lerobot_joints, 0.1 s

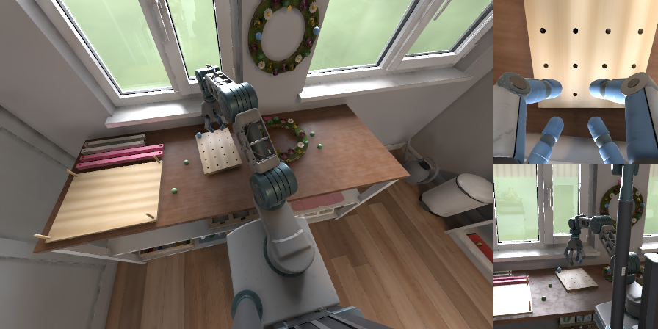R joints -7 -10 47 61 0 71 -35, 707 170 880, 2 1 -100, 61 80 2, 54, tips 0 -36 157, 36 0 157, 0 36 157, -36 0 158. Torso joints 529. Base. Camera 10 148 1490, 56 -12 -82, -21 -98 0
{"j1.pos": -7.3, "j2.pos": -9.9, "j3.pos": 46.8, "j4.pos": 61.0, "j5.pos": -0.2, "j6.pos": 71.1, "j7.pos": -35.4, "grip.pos": 34, "thumb_x.pos": 0.0, "thumb_y.pos": -36.3, "thumb_z.pos": 157.2, "index_x.pos": 36.1, "index_y.pos": 0.0, "index_z.pos": 157.1, "middle_x.pos": 0.0, "middle_y.pos": 36.5, "middle_z.pos": 157.4, "ring_x.pos": -36.5, "ring_y.pos": 0.0, "ring_z.pos": 157.6, "t1.pos": 529.1, "forward.pos": 0.0, "left.pos": 0.0, "turn_left.pos": 0.0}

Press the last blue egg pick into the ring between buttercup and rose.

{"j1.pos": -11.7, "j2.pos": -9.3, "j3.pos": 52.0, "j4.pos": 52.0, "j5.pos": -0.5, "j6.pos": 74.2, "j7.pos": -31.4, "grip.pos": 33, "thumb_x.pos": 0.0, "thumb_y.pos": -36.4, "thumb_z.pos": 157.1, "index_x.pos": 36.2, "index_y.pos": 0.0, "index_z.pos": 157.0, "middle_x.pos": 0.0, "middle_y.pos": 36.6, "middle_z.pos": 157.4, "ring_x.pos": -37.3, "ring_y.pos": 0.0, "ring_z.pos": 157.3, "t1.pos": 529.1, "forward.pos": 0.0, "left.pos": 0.0, "turn_left.pos": 0.0}
